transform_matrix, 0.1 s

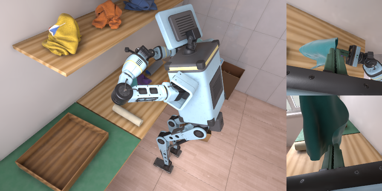R 490 31 212, 9 97 -23, 99 -6 13, 2. L 450 144 368, 60 -36 -72, -5 -91 42, 2. Base. Camera -139 1115 1149, 31 -65 -69, -85 -51 10
right matrix: -0.112 0.989 0.092 0.490 0.244 -0.063 0.968 0.031 0.963 0.131 -0.234 0.212; gripper: 0.002
left matrix: 0.802 -0.046 0.595 0.450 0.214 -0.909 -0.359 0.144 0.557 0.415 -0.719 0.368; gripper: 0.002
base: 0.000 0.000 0.000

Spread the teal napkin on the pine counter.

right matrix: -0.141 0.987 0.082 0.494 0.302 -0.036 0.953 0.023 0.943 0.159 -0.292 0.224; gripper: 0.000
left matrix: 0.794 -0.192 0.577 0.457 0.071 -0.913 -0.402 0.152 0.604 0.361 -0.711 0.365; gripper: 0.005
